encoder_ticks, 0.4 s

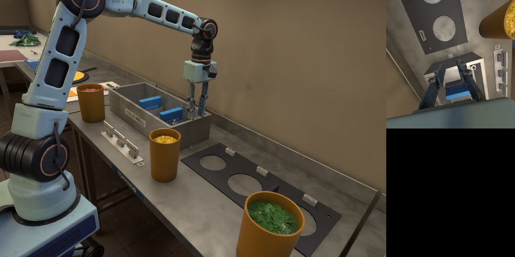R joints -20 26 -40 85 16 75 81, 533 -77 151, 0 -1 -100, -98 21 0, 36. Torso joints 227. Base. Camera -127 -538 509, 72 51 -47, 61 -79 8
1820,2341,1597,3016,2231,2903,2970,36,227,0,0,2048

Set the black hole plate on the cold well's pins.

1880,2368,1552,3012,2261,2902,3064,36,227,0,0,2048
